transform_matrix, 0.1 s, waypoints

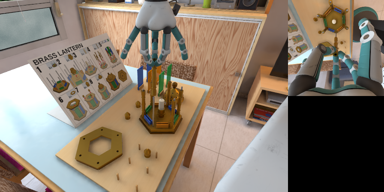R 465 24 302, 0 0 -100, -73 68 0, 10, tips 0 -13 146, 89 -29 145, 7 10 146, -8 11 146, -94 -30 143. Camera 146 329 488, 63 -52 -58, -64 -77 -1
matrix: -0.679 -0.734 0.002 0.465 -0.734 0.679 -0.005 0.024 0.002 -0.005 -1.000 0.302; gripper: 0.010; thumb: 0.000 -0.013 0.146; index: 0.089 -0.029 0.145; middle: 0.007 0.010 0.146; ring: -0.008 0.011 0.146; little: -0.094 -0.030 0.143

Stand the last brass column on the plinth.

matrix: -0.679 -0.734 0.001 0.465 -0.734 0.679 -0.004 0.024 0.002 -0.004 -1.000 0.297; gripper: 0.000; thumb: 0.000 0.002 0.136; middle: -0.001 -0.001 0.138; ring: -0.002 -0.003 0.138; little: -0.094 -0.030 0.144
